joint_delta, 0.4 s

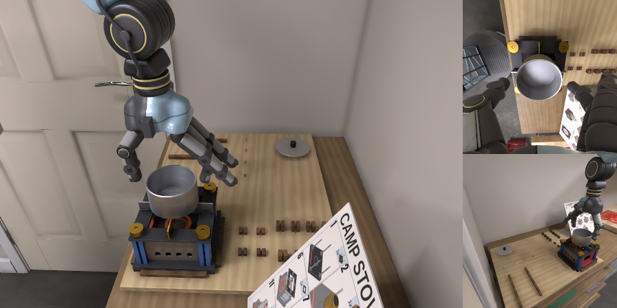R joints -38 25 -36 128 26 32 -8, 559 55 214, 3 -1 -100, 98 -17 4, 115, tips 0 -72 176, 30 117 164, 0 66 178, -30 121 160. Torso joints 590. Base. Camera 646 -483 634, 5 81 -58, 100 -7 -2

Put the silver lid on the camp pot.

R487486486496481517517498t500502500i500508493m500500500r500503497 B500500500
